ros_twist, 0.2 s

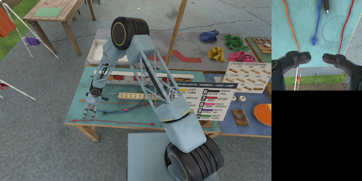R 509 539 954, 0 34 -94, -99 15 5, 23, tips 0 -24 158, 30 124 157, 0 22 160, -30 124 158. Base. Head -2 57. Camera 12 202 1909, 55 -2 -84, -3 -100 0

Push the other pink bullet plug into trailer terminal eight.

twist: {linear: {x: 0.002, y: 0.025, z: -0.050}, angular: {x: 0.02, y: 0.01, z: -0.03}}
gripper: {position: 0.023}
thumb: {thumb_x: 0.000, thumb_y: 0.000, thumb_z: 0.000}
index: {index_x: 0.000, index_y: 0.000, index_z: 0.000}
middle: {middle_x: 0.000, middle_y: 0.000, middle_z: 0.000}
ring: {ring_x: 0.000, ring_y: 0.000, ring_z: 0.000}
cmd_vel: {linear: {x: 0.000, y: 0.000}, angular: {z: 0.00}}
head: {pan: 0.00, tilt: 0.00}
